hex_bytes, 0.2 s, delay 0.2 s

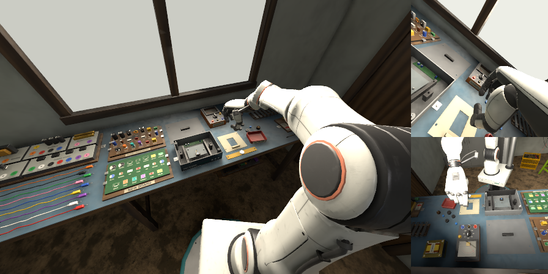R 138 501 587, -2 100 6, -45 -6 89, 12, tips 24 42 155, 25 89 157, 9 62 106, -14 57 94, -30 55 85. Base. Head 4 45. Camera 606, 0 71 70, 100 0 0

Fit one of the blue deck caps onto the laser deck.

6A58228107F17F97DDF0B7FF81E7F38007BF7EA8017FC7E38008008007FB8017F4800800800800800
